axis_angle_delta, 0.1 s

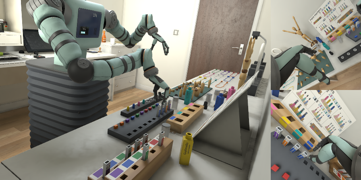R 511 -48 100, 0 0 -100, 98 -18 0, 9, tips 13 25 104, 13 54 106, 6 37 62. L 359 332 266, 0 0 -100, -100 0 0, 81, tips 13 10 103, 18 -89 104, 3 -90 105. Base. Camera 722 -863 396, -36 89 -29, 91 40 10

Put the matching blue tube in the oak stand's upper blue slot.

right position: -0.2 1.5 -0.6; rotation: -0.07 0.26 0.96 0.6; gripper: 0.9; thumb: 0.0 0.0 0.0; index: 0.0 0.0 0.0; middle: 0.0 0.0 0.0
left position: 0.0 0.0 0.0; thumb: 0.0 0.0 0.0; middle: 0.0 0.0 0.0
base: 0.0 0.0 0.0
